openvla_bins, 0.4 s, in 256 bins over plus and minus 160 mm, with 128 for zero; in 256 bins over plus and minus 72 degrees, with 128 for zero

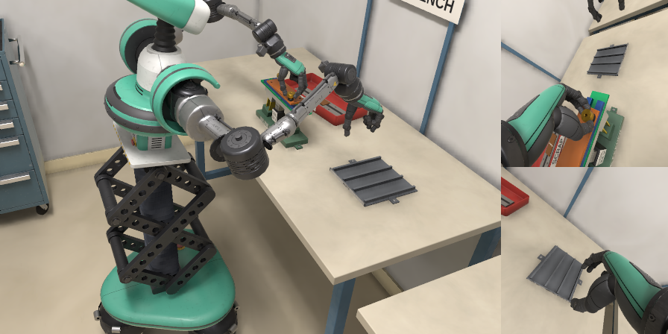R 311 -108 1323, -2 81 58, 91 -22 34, 65, tips 15 6 125, 24 86 126, 6 87 125, -10 40 66, -21 39 59. L 137 -249 1565, -2 81 59, -96 -18 22, 20, tips 16 -28 124, 23 -63 125, 6 -62 125, -10 -41 57, -21 -40 52. Base. Camera 1750, 2 -81 -58

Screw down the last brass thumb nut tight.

128 128 128 128 128 128 174 128 128 128 128 128 128 128 128 128 128 128 128 128 128 128 128 128 127 127 190 173 15 127 129 128 128 128 128 128 128 128 127 127 127 128 127 127 128 128 128
